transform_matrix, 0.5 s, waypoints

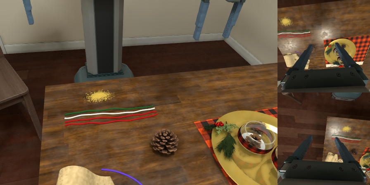R 663 -340 286, 0 0 -100, 0 100 0, 80. L 794 170 286, 0 0 -100, 0 100 0, 80. Camera 1261 -184 542, -71 25 -66, 26 96 8
right matrix: -1.000 0.000 0.000 0.663 0.000 1.000 0.000 -0.340 0.000 0.000 -1.000 0.286; gripper: 0.080
left matrix: -1.000 0.000 -0.001 0.794 0.000 1.000 0.000 0.170 0.001 0.000 -1.000 0.286; gripper: 0.080

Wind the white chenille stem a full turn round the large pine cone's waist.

right matrix: -0.986 0.168 -0.002 0.673 0.168 0.986 0.001 -0.332 0.002 0.000 -1.000 0.286; gripper: 0.040
left matrix: -0.987 -0.163 -0.003 0.792 -0.163 0.987 0.001 0.163 0.003 0.001 -1.000 0.286; gripper: 0.040
